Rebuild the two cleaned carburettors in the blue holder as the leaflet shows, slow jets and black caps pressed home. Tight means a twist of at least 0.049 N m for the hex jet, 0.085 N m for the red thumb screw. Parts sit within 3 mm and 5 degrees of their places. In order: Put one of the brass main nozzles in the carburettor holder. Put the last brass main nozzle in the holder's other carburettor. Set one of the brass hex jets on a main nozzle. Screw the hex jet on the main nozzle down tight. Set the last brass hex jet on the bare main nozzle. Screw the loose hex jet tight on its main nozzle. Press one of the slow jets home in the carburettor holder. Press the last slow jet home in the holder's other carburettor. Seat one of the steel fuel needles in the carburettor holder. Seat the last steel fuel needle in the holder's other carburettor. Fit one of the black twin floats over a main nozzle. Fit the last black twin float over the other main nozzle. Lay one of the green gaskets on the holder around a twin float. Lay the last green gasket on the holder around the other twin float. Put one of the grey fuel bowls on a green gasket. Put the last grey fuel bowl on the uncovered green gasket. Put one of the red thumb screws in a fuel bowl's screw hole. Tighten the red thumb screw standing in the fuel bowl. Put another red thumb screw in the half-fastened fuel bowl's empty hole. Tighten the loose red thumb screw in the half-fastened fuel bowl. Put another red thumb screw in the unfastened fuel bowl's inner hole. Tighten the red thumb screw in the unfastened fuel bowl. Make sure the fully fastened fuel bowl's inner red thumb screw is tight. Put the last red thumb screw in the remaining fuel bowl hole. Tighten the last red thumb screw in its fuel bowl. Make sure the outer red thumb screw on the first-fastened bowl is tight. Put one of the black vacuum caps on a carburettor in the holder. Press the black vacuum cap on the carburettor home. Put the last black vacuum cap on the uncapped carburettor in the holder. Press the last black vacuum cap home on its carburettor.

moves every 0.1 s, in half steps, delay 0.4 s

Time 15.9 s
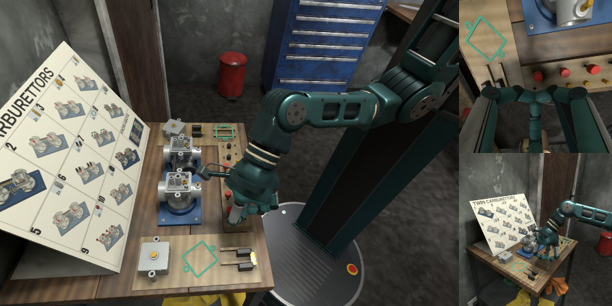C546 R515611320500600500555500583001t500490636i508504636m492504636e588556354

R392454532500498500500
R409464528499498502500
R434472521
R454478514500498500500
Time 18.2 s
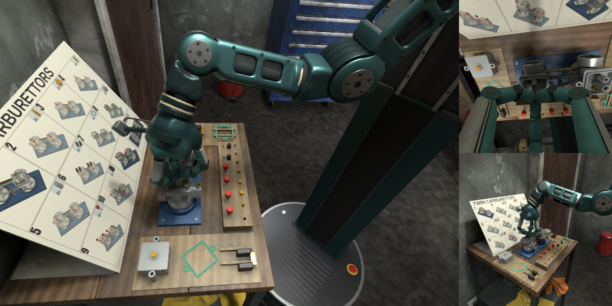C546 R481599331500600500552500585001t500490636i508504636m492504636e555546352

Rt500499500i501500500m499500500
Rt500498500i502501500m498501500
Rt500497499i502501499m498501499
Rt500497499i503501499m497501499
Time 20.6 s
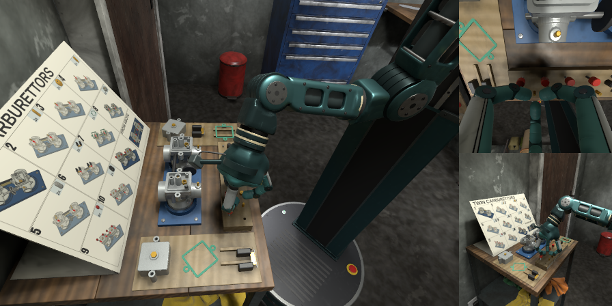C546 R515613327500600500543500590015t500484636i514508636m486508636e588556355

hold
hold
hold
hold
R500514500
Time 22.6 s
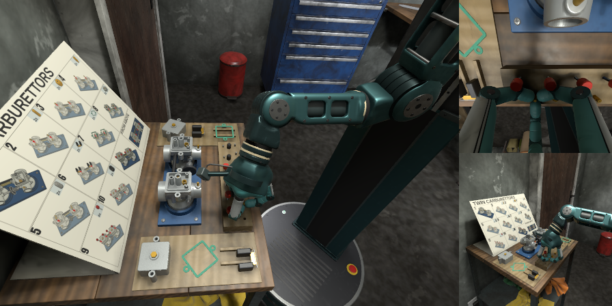C546 R517620328500600500543500590006t500489636i510506636m490506636e589556355

R500496500t500503497i496498496m504497496
R500488500t500503498
R500480500
R500474500
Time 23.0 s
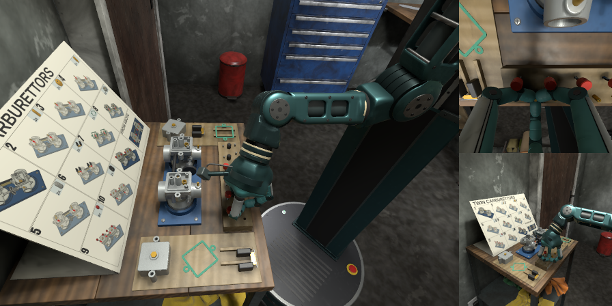C546 R517620328500600500543500590002t500491636i508505636m491505637e589556355

R491470505i497498498
R477466519
R459460533
R443454546
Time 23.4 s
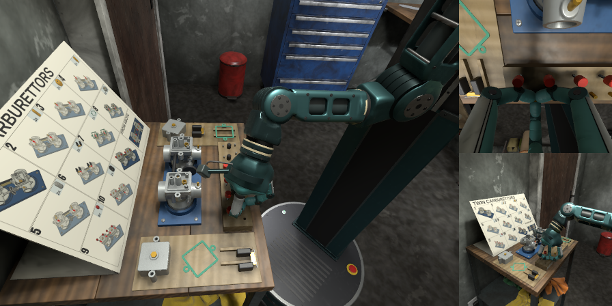C546 R517617328500600500543500590002t500491636i508504636m491505636e589556355

R428452557
R416452570
R407454577
R404454578
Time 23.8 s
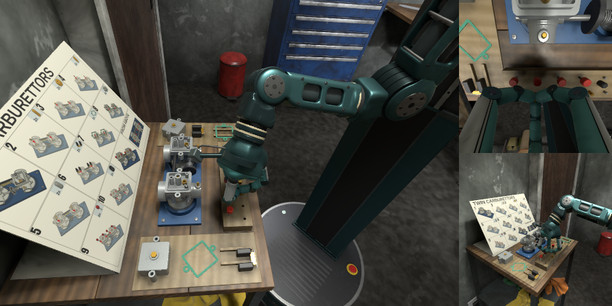C546 R510609333500600500543501590002t500491636i508504636m491505636e583555355

R413458573
R429466560
R448474544
R462480530
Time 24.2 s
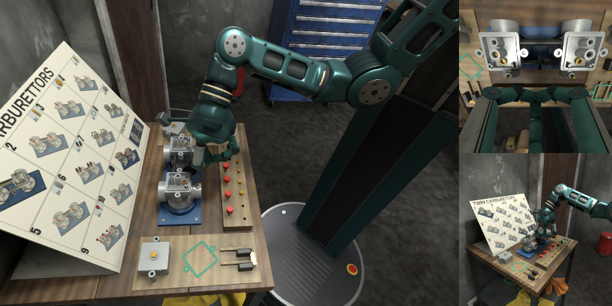C546 R491599348500600499543501590002t500491636i508504636m492505636e564550359

R477488519
R490496509
hold
hold
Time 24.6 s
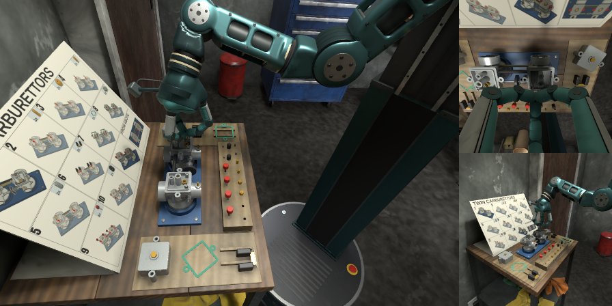C546 R479594358500600499543501590002t500491636i508504636m492505636e552543364

hold
hold
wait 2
R502510501
R502518501
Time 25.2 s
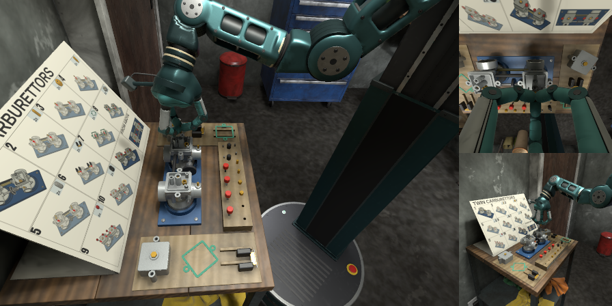C546 R478593359500600500543500590002t500491636i508504636m492505636e550543364

R502524501
R500522500
R500520500
R500514500
R500508500
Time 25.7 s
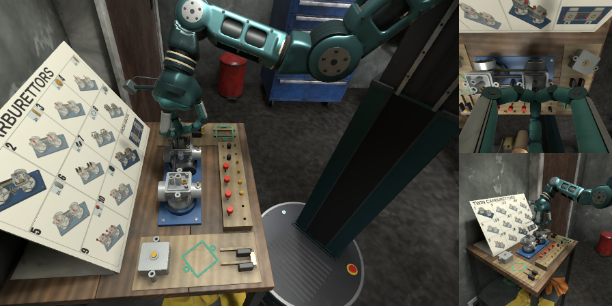C546 R478596360500600500543500590002t500491636i508504636m492505636e551543364

hold
hold
hold
Rt500501499i499499499m502499499
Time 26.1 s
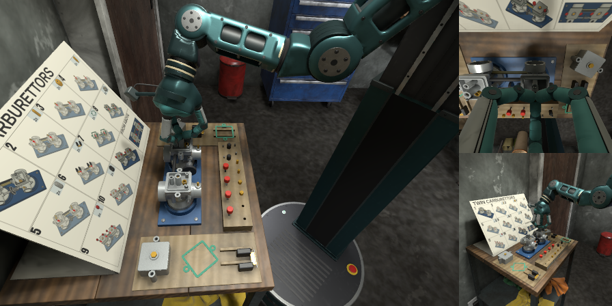C546 R478599360500600500543500590002t500491636i508504636m492505636e551543364

Rt500500499i499500500m501500500
Rt500499500i501500500m499500500
Rt500498500i501501500m498501500
Rt500498500i502501499m498501499
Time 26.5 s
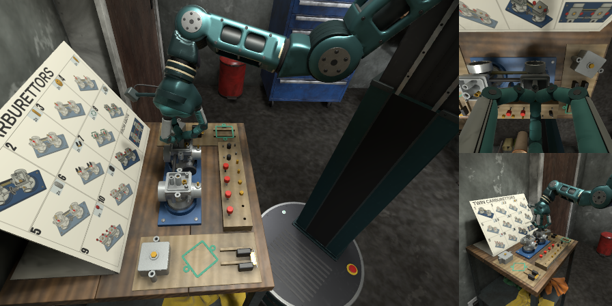C546 R478599360500600500543500590002t500491636i508504636m491505636e551543364

Rt500497500i503502500m497501500
Rt500494500i506503500m496503500
hold
hold
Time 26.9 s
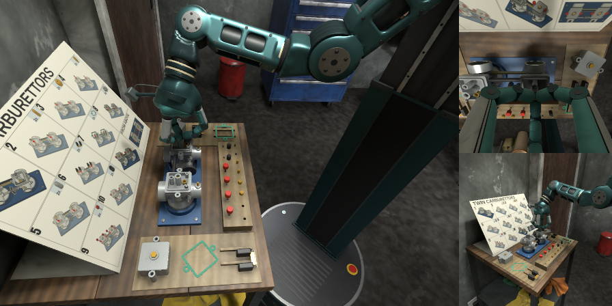C546 R478599360500600500543500590006t500489636i509505636m490506636e551543364

hold
R500494500
R500484500
R509482495500496500500
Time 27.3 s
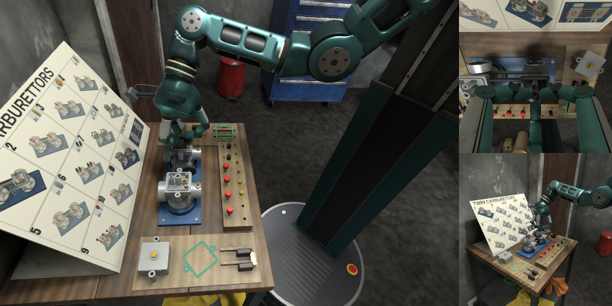C546 R478599360500600500543500590016t500483636i514508636m486508636e551543364

R523490486500486500500
R541502473500476500500
R555512466500468500500
R570526455500458500500
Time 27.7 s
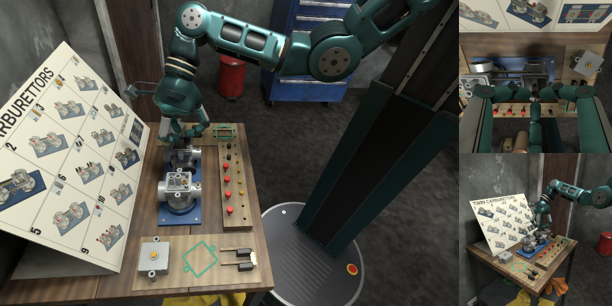C546 R479597359500600500542500591017t500483636i515509636m486508636e551543364

R582540446500450500500
R590550441501446498500
R593554440501446498500
R586550446501450498500
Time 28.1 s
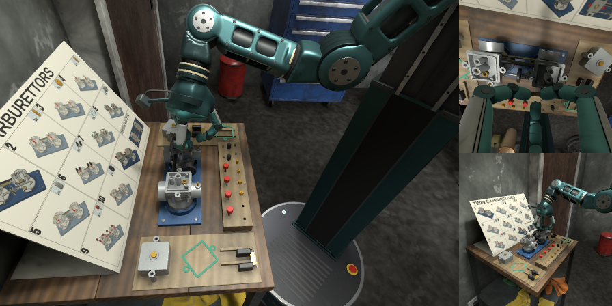C546 R489599353499600500521500598017t500483636i515509636m486508636e558547362

R571542457498458499500
R552530467498468499500
R538520476498478499500
R523512486501486498500
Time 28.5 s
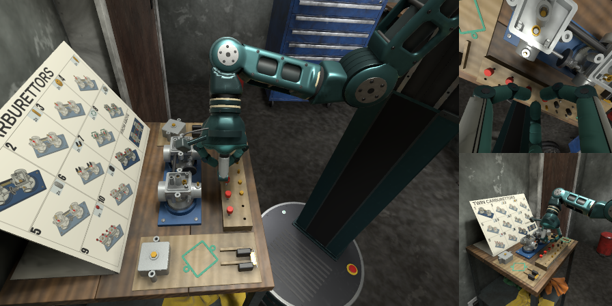C546 R507609341500600501484499599017t500483636i515509636m486508636e571552357

hold
R501502498
hold
hold
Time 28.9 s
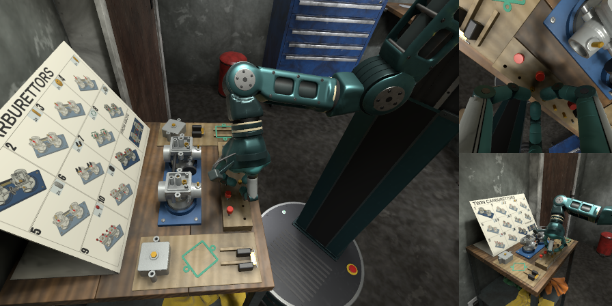C546 R516614336500600500467500594017t500483636i515509636m486508636e576554356

hold
hold
hold
R500514500
R499526502
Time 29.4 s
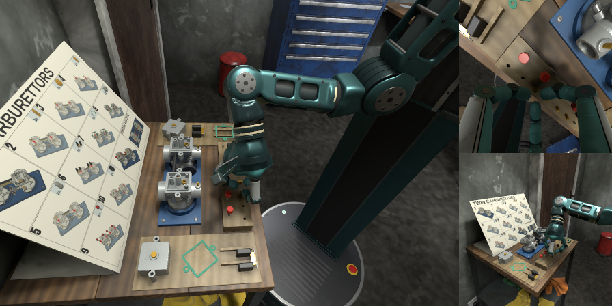C546 R516614336500600500466500594017t500483636i515509636m486508636e576554355

R501530503
R499526502
R502516501
hold
hold
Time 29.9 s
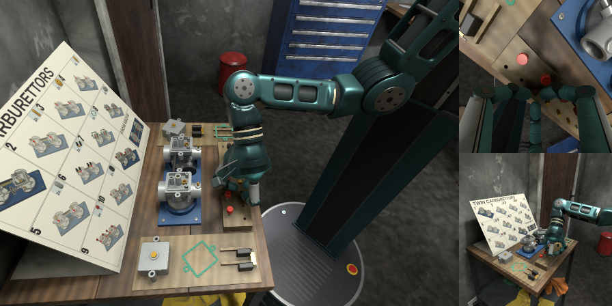C546 R516618336501600500466500594017t500483636i515509636m486508636e575554355

hold
Rt500505500i496498500m504498500
hold
Rm504498500
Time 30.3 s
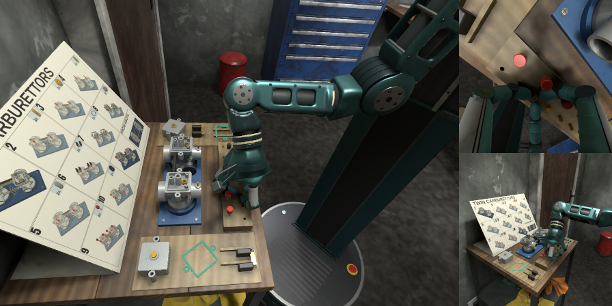C546 R516620336500600500466500594017t500483636i515508636m486508636e575554356

Rt500504500i496498500m504498500
Rt500501500i496498500m504498500
Rt500499500i499500500m501500500
Rt500501499i498499498m502499498
Rt500503498i497498497m504498497
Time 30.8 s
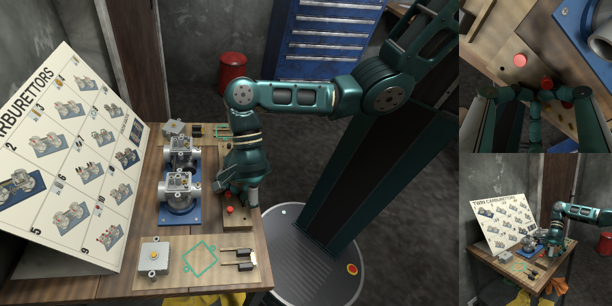C546 R516620336500600500466500594008t500488636i511507636m489506636e575554356

R498498499
R498494499t500503498
R500482500i496498498
R500472500
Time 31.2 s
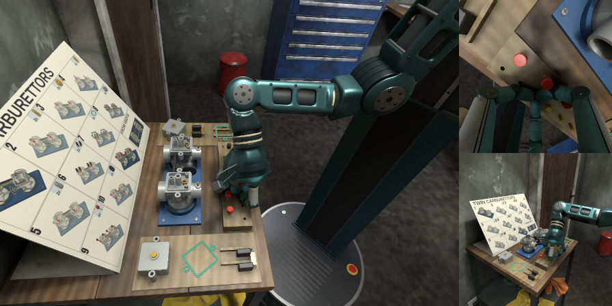C546 R516620336500600500466500594007t500488636i510506636m490506637e575554356

R490462498500496500500
R472454495500492500500
R450446491500486500500
R431442490500480500500
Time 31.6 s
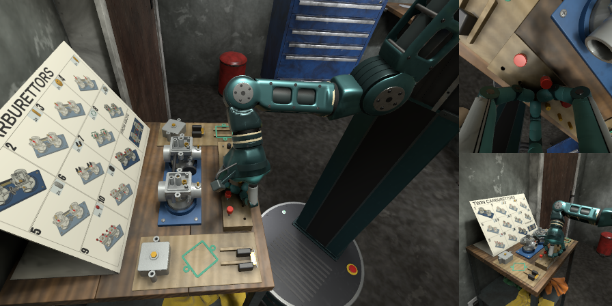C546 R516618336500600500466500594005t500489636i510506636m491505636e576554356

R413442487498474506500
R398446485498470516500
R398454485497470518500
R413462487500474511500
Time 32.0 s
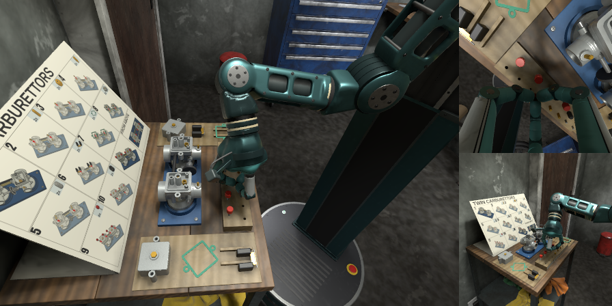C546 R509608335500600500460500592005t500489636i510506636m491505636e566551355

R434472489503480499500
R450480491504486484500
R469488496506492481500
R486492499503496488500
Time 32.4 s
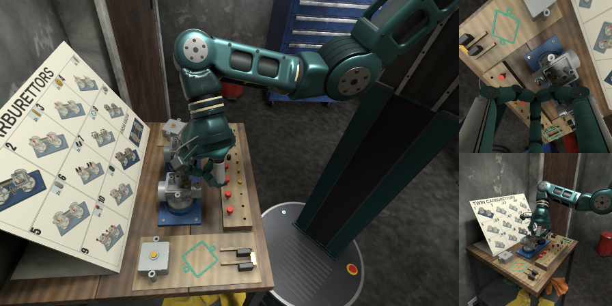C546 R489598332491600498442497582005t500489636i510506636m491505636e548541352

hold
hold
hold
hold
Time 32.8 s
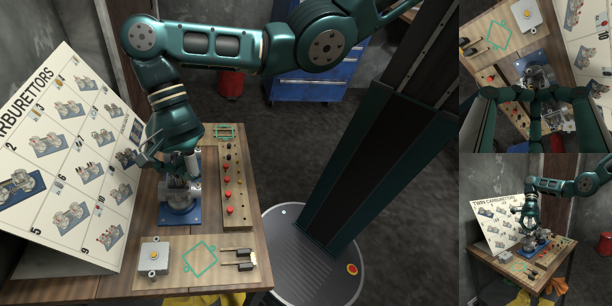C546 R480594330500600501435500576005t500489636i510506636m491505636e534529350

hold
hold
hold
R502512501
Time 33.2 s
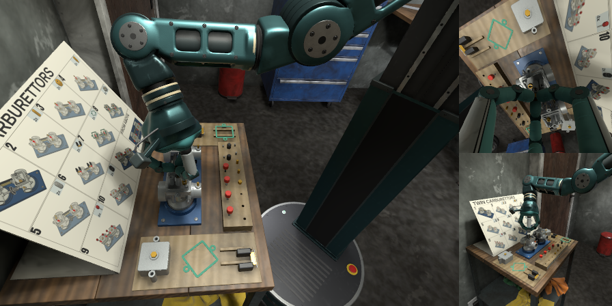C546 R481594330501600500435500576005t500489636i510506636m491505636e534529350

R502522501
R500524500
R498518499500508500500
R498512499500550500500
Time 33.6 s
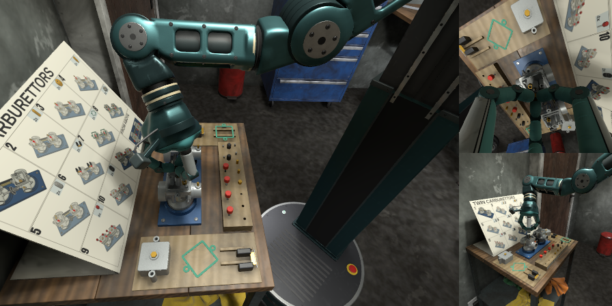C546 R480594330501600500435500576005t500489636i510506636m491505636e534529350

R499506502500596500500
R502500501499622502500t500502499i498498498m504497497
R502500501500628500500
R500502500500628500500i498498498m503497497
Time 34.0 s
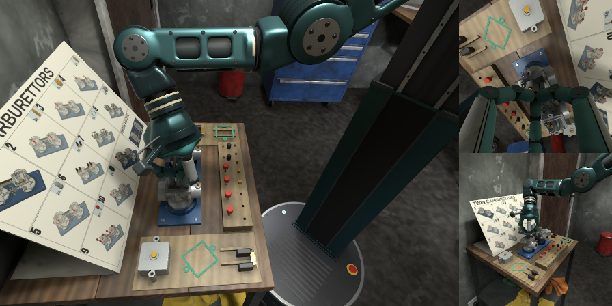C546 R480598330501600500436500577005t500489636i509505636m491505636e533528350

R500502500500628500500i498497498m503497498
R500500500499626502500i498498498m503497498
R500500500499618502500i498498499m503497498
R500500500501580503500i498498499m503497498
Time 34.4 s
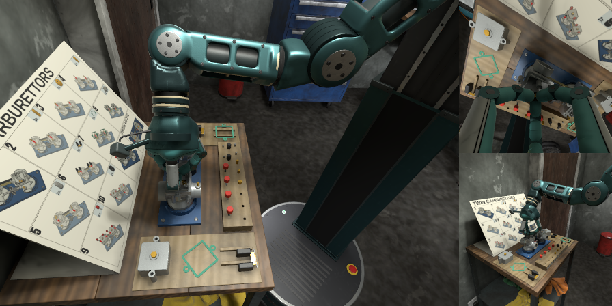C546 R481599331501600500517500599005t500489636i509505635m491505636e550543353

Ri498498499m503497498
Ri498497498m503496497
R498500499500500500500i498498499m502497498
Ri499498499m502497498
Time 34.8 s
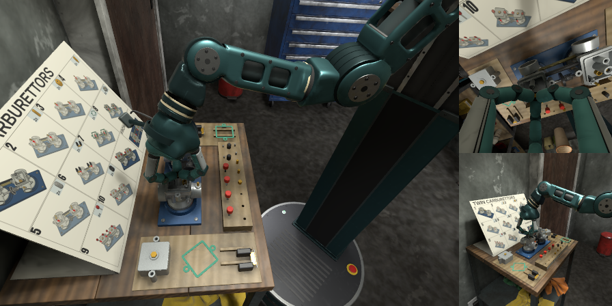C546 R481599330501600499585500553005t500489636i509505635m491505636e560548351

Ri499498499m502497498
Rt500501499i499499499m502498498
R500500500t500501500i500499500m501499500
R500500500500494500500t500499500m499500500
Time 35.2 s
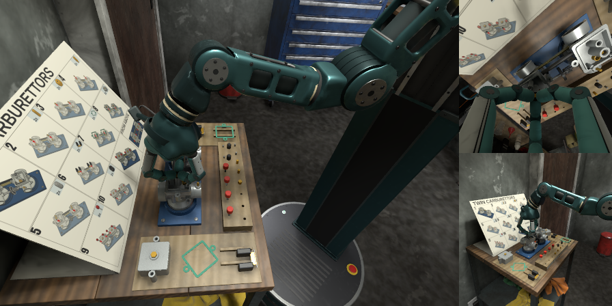C546 R481599330500600499588500547005t500489636i509505636m491505636e561548350

R500496500500458500500i501501500
R500492500500414500500t500498500i502501500m498501500
R500492500500384500500t500498500m498501500
R497492501500374500500
R497492501500372500500i502501500m498501500
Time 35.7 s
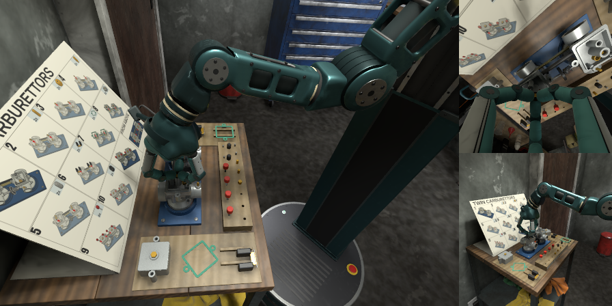C546 R481599330500600500586500550007t500488636i510506636m490506636e560548351

R497492501500372500500t500499500
R498494499500372500500
R499494497498376499500
R501494496498414499500
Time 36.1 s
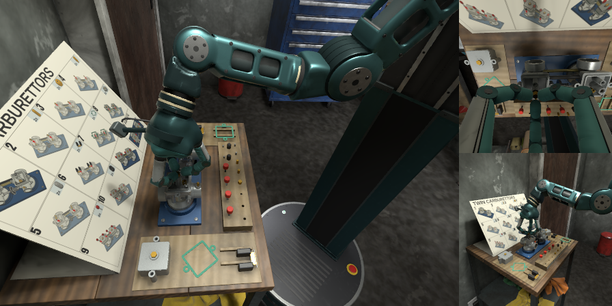C546 R481598331500600500535499594011t500486636i512507636m488507636e552544353

R501496498499460497500
hold
hold
Rt500502500i499499500m501499500
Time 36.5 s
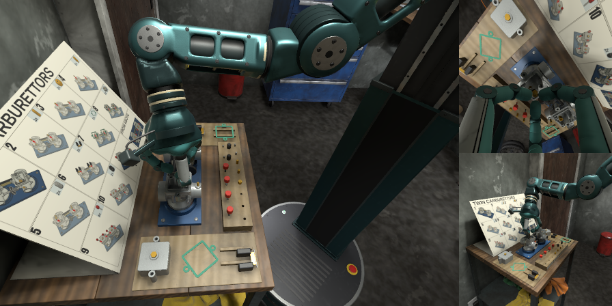C546 R480596330500600500441500581013t500485636i513508636m487508636e535530351

Rt500505500i496498500m504498500
R500500500
Rt500504500i496498500m504497500
Rt500504500i496498500m504497500
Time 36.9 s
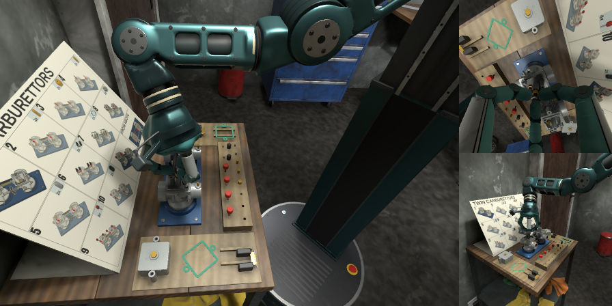C546 R481596330501600500434501576013t500485636i513508636m487508636e533528350

Rt500504500i496498500m504497500
Rt500504500i496498500m504497500
R500510500t500501499i498499499m502499498
R500522500499504502500t500503498i496498497m504498497
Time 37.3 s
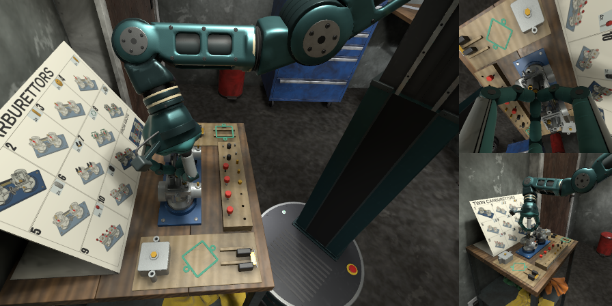C546 R480596330501600500435501576003t500491636i509505636m491505637e534529350

R500522500501540503500m504497497
R500518500502588501500t500504498i495497497m506497497
R500518500501620498500t500509495i488493492m512493492
R500518500499628497500t500513491i483490486m517490486
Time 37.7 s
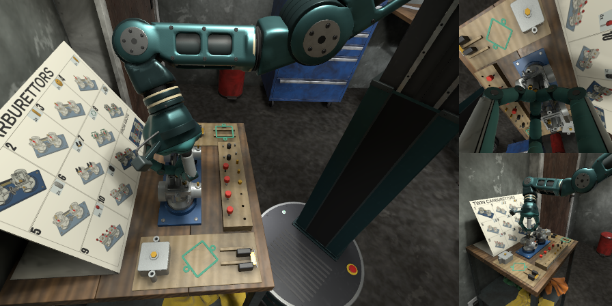C546 R481597330501600500435501576000t500492637i508504637m493504637e534528350

R500516500498628499500i482490485m518490485
R500516500500630500500
R500514500500628500500
R500514500500624500500
